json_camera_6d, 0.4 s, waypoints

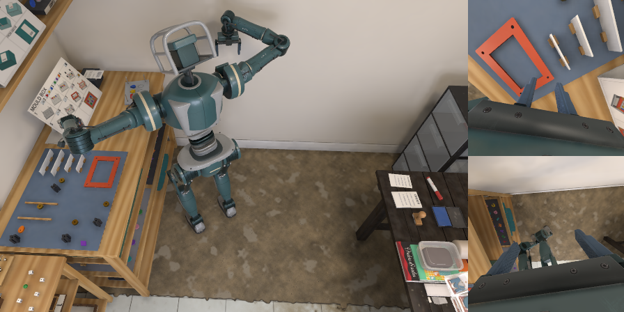R -33 -580 1797, -1 58 81, 99 -9 7, 110. L -742 -29 1610, 0 59 81, -66 -61 45, 38. Base. Camera 1402, 0 -59 -81
{"right": {"position": [-0.033, -0.580, 1.797], "rotation": [-0.116, -0.809, 0.577, 0.993, -0.089, 0.075], "gripper": 0.110}, "left": {"position": [-0.742, -0.029, 1.610], "rotation": [-0.752, 0.530, -0.391, -0.659, -0.606, 0.445], "gripper": 0.038}, "base": [0.000, 0.000, 0.000]}

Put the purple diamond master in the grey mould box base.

{"right": {"position": [-0.033, -0.580, 1.797], "rotation": [-0.116, -0.809, 0.577, 0.993, -0.089, 0.075], "gripper": 0.110}, "left": {"position": [-0.742, -0.029, 1.611], "rotation": [-0.753, 0.529, -0.392, -0.658, -0.606, 0.446], "gripper": 0.038}, "base": [-0.012, -0.014, 0.043]}
